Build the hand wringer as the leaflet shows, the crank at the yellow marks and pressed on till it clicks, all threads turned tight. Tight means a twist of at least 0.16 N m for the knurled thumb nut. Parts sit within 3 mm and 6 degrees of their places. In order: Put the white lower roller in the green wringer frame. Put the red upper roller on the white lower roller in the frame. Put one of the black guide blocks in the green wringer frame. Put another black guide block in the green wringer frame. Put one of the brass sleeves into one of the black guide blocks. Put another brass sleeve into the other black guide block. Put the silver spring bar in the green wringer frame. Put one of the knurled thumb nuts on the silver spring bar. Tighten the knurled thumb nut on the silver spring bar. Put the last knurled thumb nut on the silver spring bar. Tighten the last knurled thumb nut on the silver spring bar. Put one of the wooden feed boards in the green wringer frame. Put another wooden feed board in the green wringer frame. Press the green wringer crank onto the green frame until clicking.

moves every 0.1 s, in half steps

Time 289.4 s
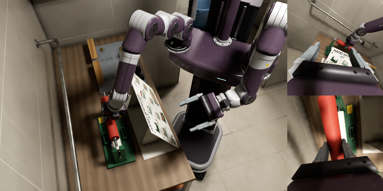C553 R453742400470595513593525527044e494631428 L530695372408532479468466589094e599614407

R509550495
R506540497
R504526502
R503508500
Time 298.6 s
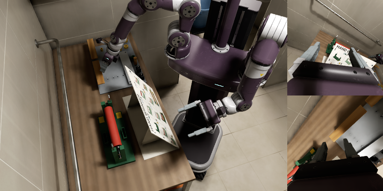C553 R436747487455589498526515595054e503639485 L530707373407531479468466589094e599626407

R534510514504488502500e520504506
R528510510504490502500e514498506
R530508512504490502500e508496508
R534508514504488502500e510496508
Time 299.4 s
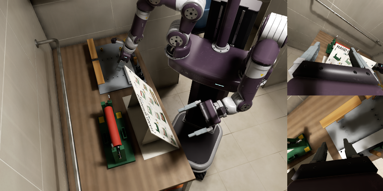C553 R457753495454589493503509600054e508637491 L530706372407531479468466589094e599626407

R604528530510470502500
R608528528510470502500
R604530526508472502500
R594530524508474502500
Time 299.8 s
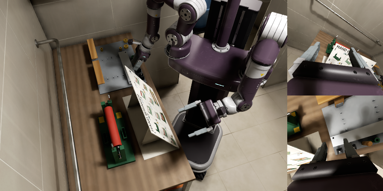C553 R479759501454588489482503598054e514639501 L530707373407531479468466589094e599626407

R572528520506480500500
R548526514504486500500
R524530508
R506542502502498498500
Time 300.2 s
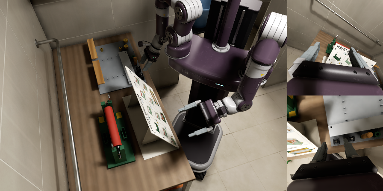C553 R490765504454588486471500596054e519645508 L530707373407531479468466589094e599626408

R496546498
R492542496
R494530498
hold
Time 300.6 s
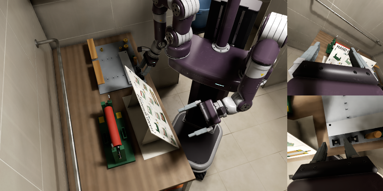C553 R488774503455588486471500596054e515653512 L530707373407531479468466589094e599626408

hold
hold
hold
hold
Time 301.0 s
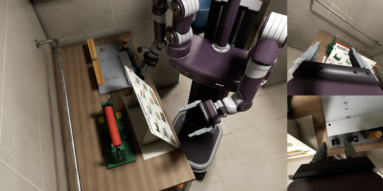C553 R488774503455588486471500596054e515653512 L530707373407531479468466589094e599626408

hold
R500500498
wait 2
R500498500
hold
R500500500500498500490
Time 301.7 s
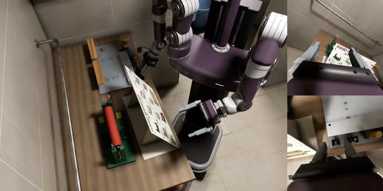C553 R488774503455588486471500596054e515654512 L530707373407531479468466589094e599626408

R498510500e488512514
R494522500e478524522
R490534498e474536520 Le502502500
R488540498
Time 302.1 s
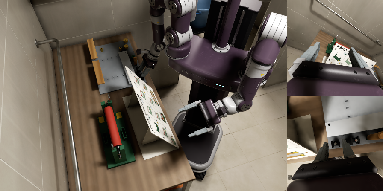C553 R487777503455588486470500595044e511658515 L530707373407531479468466589094e599626408

R490536498e478538510 Le500500498
R492526496e482530510 Le500500496
R498514498
hold
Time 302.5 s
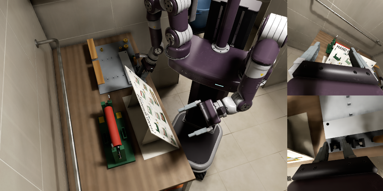C553 R485785502455588486470500595044e507665517 L530707373407531479468466589094e599626407

hold
hold
R500498498500500502480
hold
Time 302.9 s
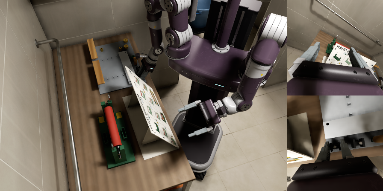C553 R485785502455588486470500595030e508665517 L530707373407531479468466589094e599626407

hold
R502498500
R502490500
R502478500e496480502
R498466500e494468500 Le500500500
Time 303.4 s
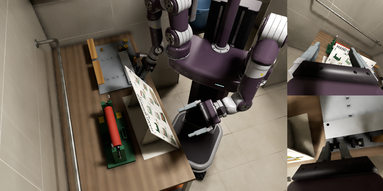C553 R485782503455588486470500595030e508663517 L530707373407531479468466589094e598625407

R494460498
R486460494
R474462490500500500500
R456462484
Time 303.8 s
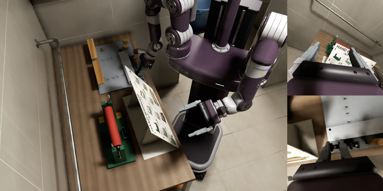C553 R482774502455588487471499596030e506654513 L530707373407531479468466589094e599626408

R436460478
R420458474
R410454472
R406452470
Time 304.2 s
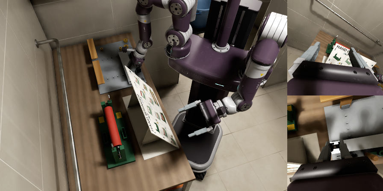C553 R466766497455589487471499596030e498646502 L530707373408531479468466589094e599626408

R406452470498500500500
R404450470
R404450470
R406450470
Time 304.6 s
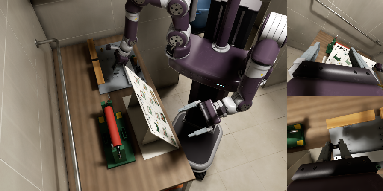C553 R446756491456589487471500596030e491638494 L530707373407531479468466589094e599626408

R410450466
R426448456
R446444438
R474442422
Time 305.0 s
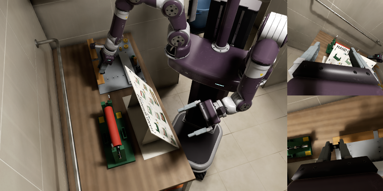C553 R429745481455588487471499596030e486632487 L530707373408532479468466589094e599626407

R502444410
R520446406
R528450404
R530452404
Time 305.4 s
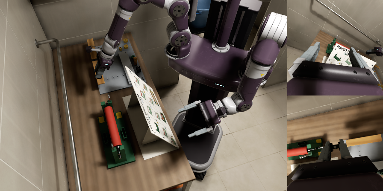C553 R431734461454588488472499596030e495625476 L530707372408531479468466589094e599626407

R532456406
R532464410
R530478416
R526496430
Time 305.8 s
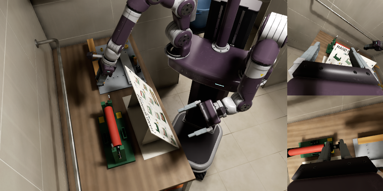C553 R437726443454588488472499596030e503622469 L530707372408532479468466589094e599626408

R522516444
R516532458
R512544470
R510550482
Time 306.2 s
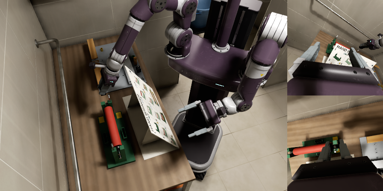C553 R440732433455588488472499596030e505629464 L530707372408532479468466589094e599626408

R506554490498500500500
R504550498
R504544502
R504528502
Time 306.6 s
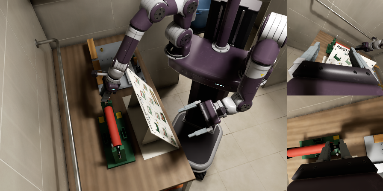C553 R441743431455588487472500596030e504638463 L530707372408532479468466589094e599626408

R504512502
hold
hold
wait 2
R502498504
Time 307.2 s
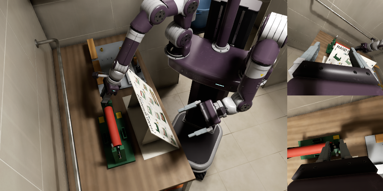C553 R441745431455588487472500596030e504640463 L530707372407531479468466589094e599626407

hold
hold
hold
R502498504500500502500
R504500506500500504500
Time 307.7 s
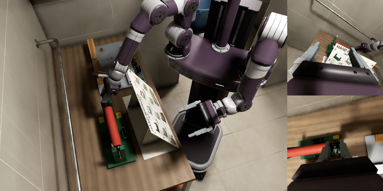C553 R441745432454588487472500596030e504640464 L530707372407531479468466589094e599626407

R504504504
R504506502
R502510502
R502514500
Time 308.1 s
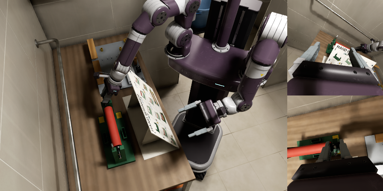C553 R441747432453587487472499596030e505643464 L530707372407531479468466589094e599626407

R502518500
R502520500
R504522502
R504520502
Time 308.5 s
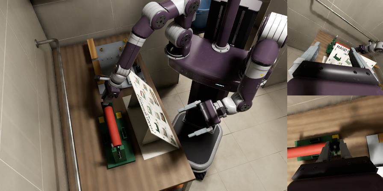C553 R441751432453587487472499596030e505647464 L530707372408532479468466589094e599626407

R504512502500498500500
hold
hold
hold
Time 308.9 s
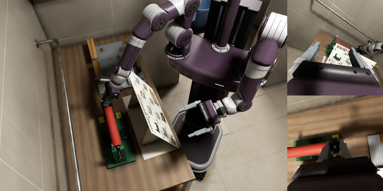C553 R441753432453587487471499596030e505649464 L530707372407531479468466589094e599626407

R502500502500500500513
hold
R502498502
hold
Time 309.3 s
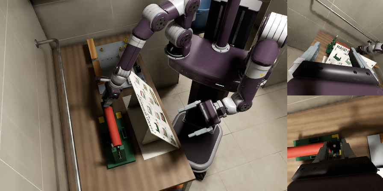C553 R441753432453587487471499596043e505649464 L530707372407531479468466589094e599626407

hold
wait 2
R506486502e494480496 Le500500502
R510472502
R514460504
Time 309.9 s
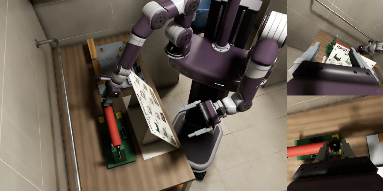C553 R442750432453587487471499596043e505645464 L530707372407531479468466589094e599626408

R516450506
R522434508
R526422510
R524424520502500498500
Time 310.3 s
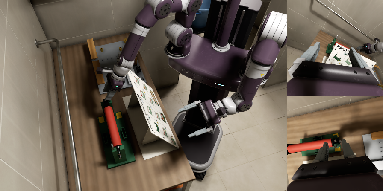C553 R446737434453587486471499596043e510633466 L530707372407531479468466589094e599626408

R520436534
R512456552504502496500
R506472568506502496500
R498492586510500496500
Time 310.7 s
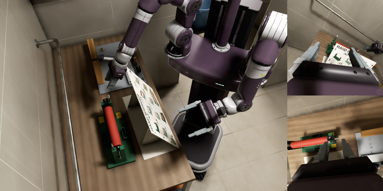C553 R449727443454588488471498596043e512621471 L530707372407531479468466589094e599626408

R492508602510500496500
R494520610510502494500
R498526614510502494500
R506528612510500494500
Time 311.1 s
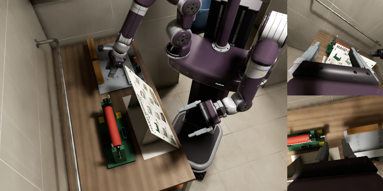C553 R447731465458590494471493596043e509620477 L530707372407531479468466589094e599626408

R516526610508500492500
R526526608508502492500
R534528606506502492500
R546528602504500492500
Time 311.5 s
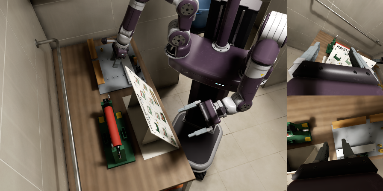C553 R452736487463593498471491595043e506622486 L530707372407531479468466589094e599626408

R556528598502500490500
R564528592502502490500
R572528584500502490500
R580528574498500492500
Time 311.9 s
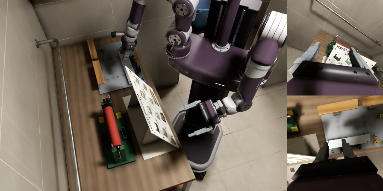C553 R464742506469595497470493595043e506624497 L530707373407531479468466589094e599626408

R584532566496500492500
R576540554496500492500e510524558
R566552544496502492500e502536558
R546564530 Le500498498
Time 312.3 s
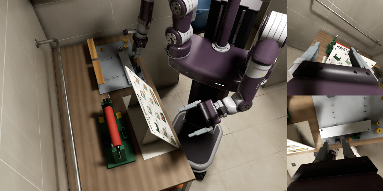C553 R478749517473596493470498595043e509629509 L530707373407531479468466589094e599626408

R528574518498500498500
R514582508500500498500
R504586504
R500570500
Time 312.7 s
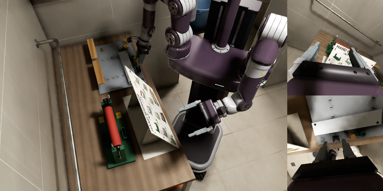C553 R483768520475597492470501595043e507645514 L530707373407531479468466589094e599626407

R498546498
R498522500
hold
hold
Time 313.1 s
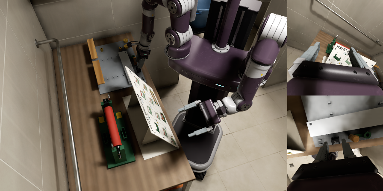C553 R482775520476597492470500595043e507651515 L530707373407531479468466589094e599626407

hold
hold
R502500498
hold
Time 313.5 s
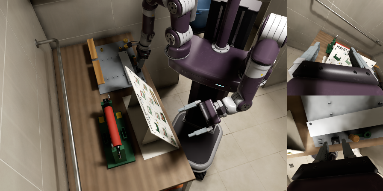C553 R482775520475597492470500595043e507651514 L530707373407531479468466589094e599626407

R500498498
hold
hold
hold
R498510500
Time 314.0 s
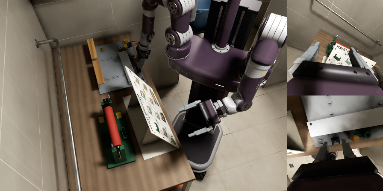C553 R482775520475597492470500595043e507651514 L530707373407531479468466589094e599626407

R496520498
R494532498
R494538498
R496536498e490536506 Le500500498
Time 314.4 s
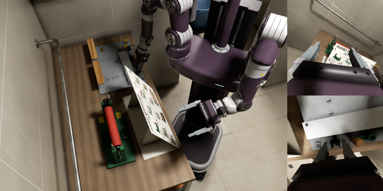C553 R481782520476597492470500595043e505657515 L530707373407531479468466589094e599626407

R496526498e490526506 Le500500496
R498514498e496514502 Le498500496
Re498506502
R502498500
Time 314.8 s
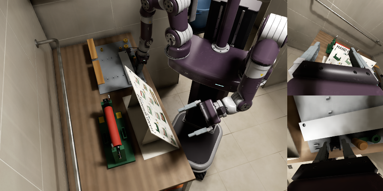C553 R480785519476597492470500595043e504661516 L530706373407531479468466589094e598625407

hold
R502498500500500502481
hold
hold
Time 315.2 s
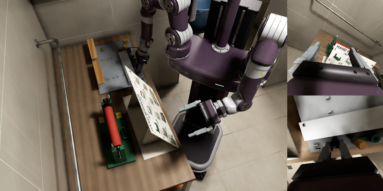C553 R480785520475596492470500595030e504661516 L530707373407531479468466589094e598625407

hold
R502496500
R500484500 Le504502504
R500464500
R500436498500498500500
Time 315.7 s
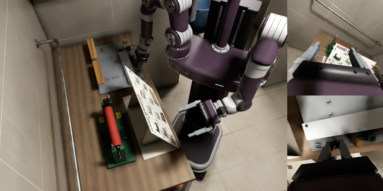C553 R480780520475596492470500595030e504658515 L530707373407531479468466589094e599626407

R500412496500494500500
R494396492502488500500
R488392486502482502500
R482400482502474504500
